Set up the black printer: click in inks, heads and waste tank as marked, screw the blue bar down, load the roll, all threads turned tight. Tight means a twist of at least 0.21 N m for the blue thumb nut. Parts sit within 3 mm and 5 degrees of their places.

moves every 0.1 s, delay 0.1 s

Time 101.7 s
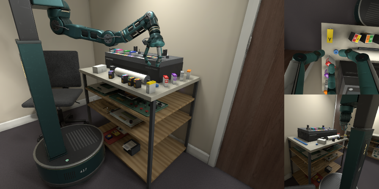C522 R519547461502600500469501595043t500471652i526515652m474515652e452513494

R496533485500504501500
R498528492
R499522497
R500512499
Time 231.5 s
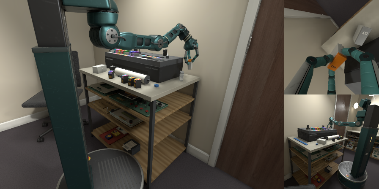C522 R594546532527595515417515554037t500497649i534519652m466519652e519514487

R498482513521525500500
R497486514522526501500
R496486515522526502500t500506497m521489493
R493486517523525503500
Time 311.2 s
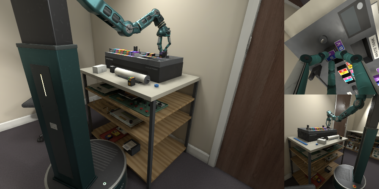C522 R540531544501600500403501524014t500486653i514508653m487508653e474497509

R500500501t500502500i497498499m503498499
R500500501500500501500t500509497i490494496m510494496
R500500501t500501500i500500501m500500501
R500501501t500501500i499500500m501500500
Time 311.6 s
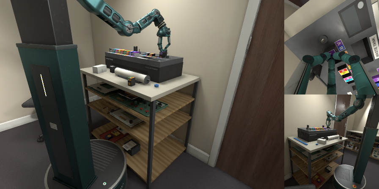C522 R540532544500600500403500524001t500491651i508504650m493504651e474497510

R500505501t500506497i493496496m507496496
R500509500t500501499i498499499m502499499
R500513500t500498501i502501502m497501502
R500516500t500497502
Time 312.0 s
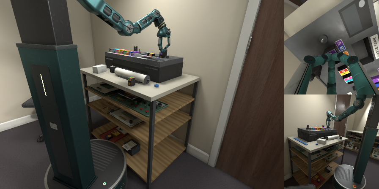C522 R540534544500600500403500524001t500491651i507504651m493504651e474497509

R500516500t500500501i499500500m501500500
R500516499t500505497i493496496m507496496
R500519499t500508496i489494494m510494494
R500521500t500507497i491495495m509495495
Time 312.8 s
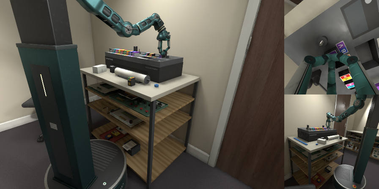C522 R540538544502600501403501524000t500493650i506504650m494504650e473499509

Rt500505498
hold
R499513499
R499502499t500499500i498499498m503499498
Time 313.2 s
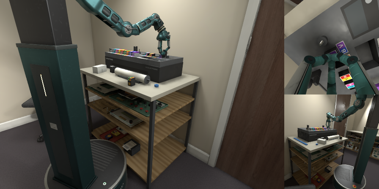C522 R540538544502600501403501524000t500493650i506504650m494504650e473499509

R497489498t500485502i511506501m489506501
R487483490t500476502i521512502m479512502
R474483480499499501500t500478502i521512503m479512503
R462493468
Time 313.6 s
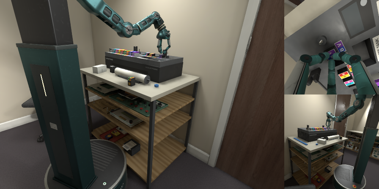C522 R537534542500600500403500524029t500475652i519511651m481511651e471503507

R459501461
R460507456500500500500
R462509453501500500500
R462511451
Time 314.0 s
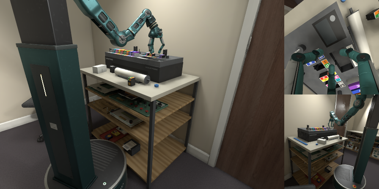C522 R520534527501600500403501523049t500467653i529516653m472516653e459518496

R461514451500499500500
R463518452500498499500
R464523454499497500500
R467527457499497501500
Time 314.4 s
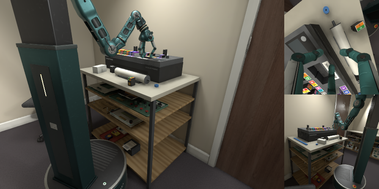C522 R504540507502600502402502521049t500467653i529517653m472516653e444530482

R468529459499497501500
R472528463499497501500
R474526467499497501500
R479524474
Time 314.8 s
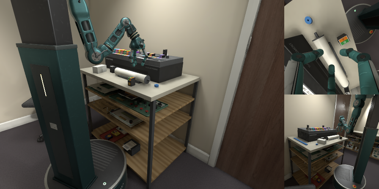C522 R491552491501600501401501517049t500467653i529517653m472516653e425536468

R483522480
R490522488
R495520494
R498513498500499501500
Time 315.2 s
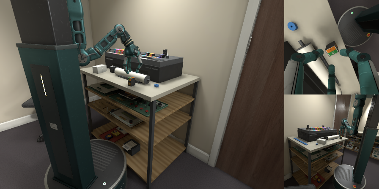C522 R484562484501600500401500516049t500467653i529517653m472516653e414536462

hold
hold
hold
hold
R500505500
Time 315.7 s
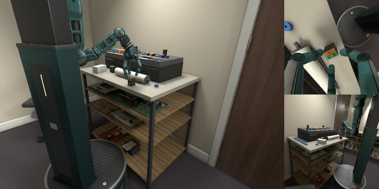C522 R484563484500600500401500515049t500467653i529517653m472516653e413536462

R500511500
R500515500
R500515500
R500511500
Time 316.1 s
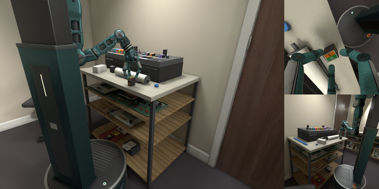C522 R484568484500600500401500515049t500467653i529517653m472516653e411536461

R500507500
R500503500
hold
hold
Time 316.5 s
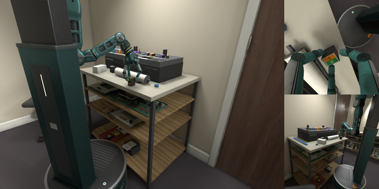C522 R484570484500600500401500515049t500467653i529517653m472516653e410535461

Rt500503500i497498500m503498500
Rt500505500i495497500m505497500
Rt500505500
Rt500505500i495497500m505497500
Rt500505500i495497500m505497500
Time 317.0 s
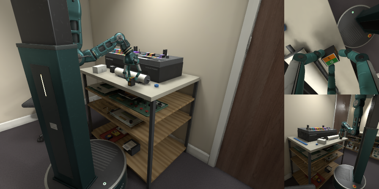C522 R484570484500600500401500515039t500472653i524514653m476514653e410535461

Rt500505500i495497500m505497500
Rt500501500i495497500m501500500
Rt500504498i496498498m505497498
Rt500510496i489493494m513492494
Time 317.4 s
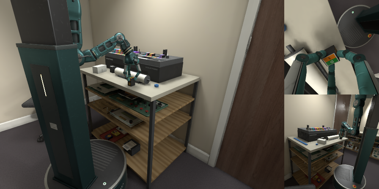C522 R484570484500600500401500515033t500474653i520512653m478513653e410535461

Rt500513494i486492492m517490491
R500499500m516491492
R500494500t500512495
R500487500
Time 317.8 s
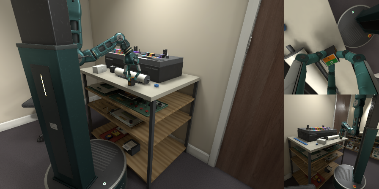C522 R484570484500600500401500515030t500476652i519511652m480512652e411535461

R500478500
R500473500
R500480500
Rt500513495i487492494m516490492
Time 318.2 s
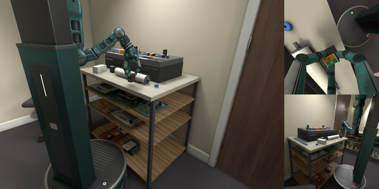C522 R484561484500600500401500515030t500476652i519511652m480512652e414536462

Rt500514494i485491492m518489490
Rt500516493i483490491m520488489
R500497500i482489490m521487488
R500485501m520487489
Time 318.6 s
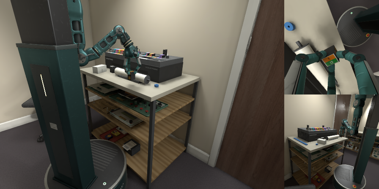C522 R484560484500600500401500515029t500476652i519511652m480512652e415536463

R502472503m520487489
R509463512500498498500
R516461523501497497500
R523463534503496497500i482490491m520487489
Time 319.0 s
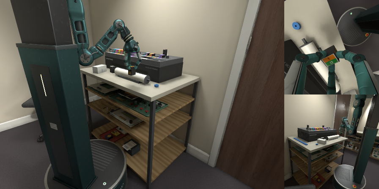C522 R486549487502600500401502513029t500476652i519511651m480512652e427535469

R528466541503496496500m520487489
R530468544503496495500m520487489
R530469546504497495500m520487489
R530473547504499498500m520486489
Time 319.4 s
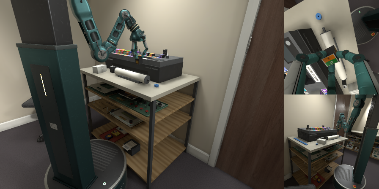C522 R499535504508600505401507508029t500476652i519511652m480512652e445530482

R532477549504501500500m520486489
R533483551503504503500t500517493m520486489
R533487552503506505500m520486489
R532491552503507505500m520486489
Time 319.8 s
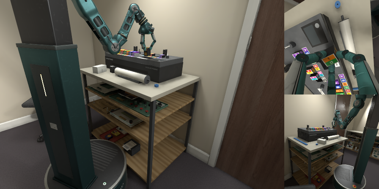C522 R512526524506599509401505512029t500476652i519511652m480512652e459518497

R531493550503507504500m520486489
R528495546502507502500m520486489
R525497541502506501500m520486489
R519506531502505500500m520486489
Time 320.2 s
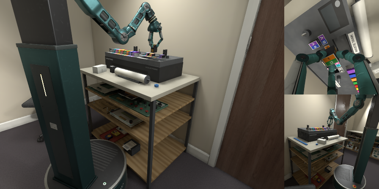C522 R526523546501599511402499522029t500476652i519511652m480512652e468504508

R513516521502504500500m520486488
R506521510m520486488
R502520503m520486489
R500513500501500499500t500514494i486491493m517487491
